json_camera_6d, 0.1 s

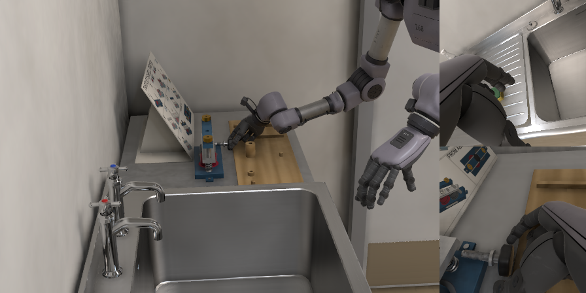R 41 -11 2273, -61 77 17, 2 -20 98, 34, tips 15 13 124, 23 80 126, 5 43 74, -11 40 66, -27 37 59. L 336 91 1345, 3 92 40, 92 -18 34, 96, tips 15 12 123, 26 -105 124, 5 -106 125, -16 -106 122, -40 -102 103. Base. Camera 923, -3 -92 -40
{"right": {"position": [0.041, -0.011, 2.273], "rotation": [-0.791, -0.602, -0.108, 0.016, -0.197, 0.980], "gripper": 0.034, "thumb": [0.015, 0.013, 0.124], "index": [0.023, 0.080, 0.126], "middle": [0.005, 0.043, 0.074], "ring": [-0.011, 0.040, 0.066], "little": [-0.027, 0.037, 0.059]}, "left": {"position": [0.336, 0.091, 1.345], "rotation": [-0.380, -0.359, 0.852, 0.924, -0.177, 0.338], "gripper": 0.096, "thumb": [0.015, 0.012, 0.123], "index": [0.026, -0.105, 0.124], "middle": [0.005, -0.106, 0.125], "ring": [-0.016, -0.106, 0.122], "little": [-0.040, -0.102, 0.103]}, "base": [0.000, 0.000, 0.000]}

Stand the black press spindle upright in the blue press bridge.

{"right": {"position": [0.040, -0.011, 2.274], "rotation": [-0.791, -0.602, -0.108, 0.016, -0.197, 0.980], "gripper": 0.027, "thumb": [0.015, 0.018, 0.124], "index": [0.023, 0.075, 0.126], "middle": [0.005, 0.043, 0.074], "ring": [-0.011, 0.040, 0.066], "little": [-0.028, 0.037, 0.058]}, "left": {"position": [0.336, 0.091, 1.345], "rotation": [-0.380, -0.359, 0.852, 0.924, -0.177, 0.338], "gripper": 0.096, "thumb": [0.015, 0.012, 0.123], "index": [0.026, -0.105, 0.124], "middle": [0.005, -0.106, 0.125], "ring": [-0.016, -0.106, 0.122], "little": [-0.040, -0.102, 0.103]}, "base": [0.000, 0.000, 0.000]}
